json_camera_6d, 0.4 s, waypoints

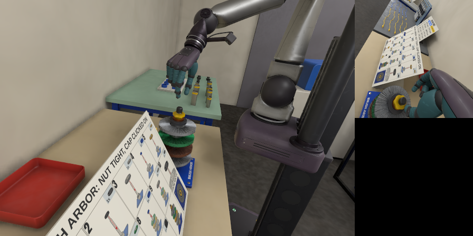R 16 -79 607, -11 90 42, -54 29 -79, 19, tips 15 23 125, 15 71 125, 6 43 74, -10 40 66, -22 39 60. Base. Camera 478, 11 -90 -41
{"arm": {"position": [0.016, -0.079, 0.607], "rotation": [0.833, 0.315, -0.455, -0.541, 0.294, -0.788], "gripper": 0.019, "thumb": [0.015, 0.023, 0.125], "index": [0.015, 0.071, 0.125], "middle": [0.006, 0.043, 0.074], "ring": [-0.010, 0.040, 0.066], "little": [-0.022, 0.039, 0.060]}, "base": [0.000, 0.000, 0.000]}

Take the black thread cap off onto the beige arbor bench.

{"arm": {"position": [0.011, -0.055, 0.617], "rotation": [0.833, 0.315, -0.454, -0.541, 0.295, -0.788], "gripper": 0.013, "thumb": [0.015, 0.024, 0.123], "index": [0.015, 0.069, 0.125], "middle": [0.006, 0.044, 0.074], "ring": [-0.010, 0.039, 0.066], "little": [-0.021, 0.039, 0.060]}, "base": [0.000, 0.000, 0.000]}
